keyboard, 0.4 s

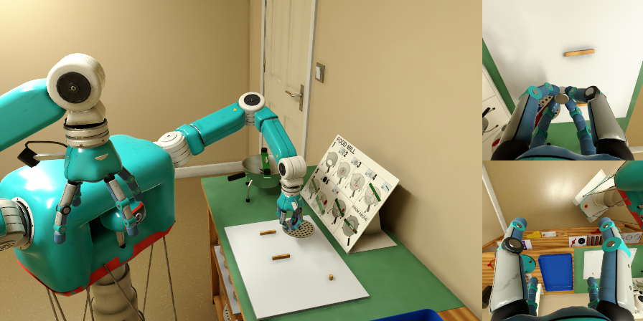R -223 334 516, 0 100 0, 58 0 81, 126, tips 0 -73 123, 72 0 123, 0 72 123, -72 0 123. L 158 730 1059, 0 100 0, -61 0 -79, 15, tips 0 14 123, 16 0 123, 0 -15 123, -13 0 123. Base. Camera 830, 0 42 91, 100 0 0

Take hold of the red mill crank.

L> a7 r41 w54 q35 x15
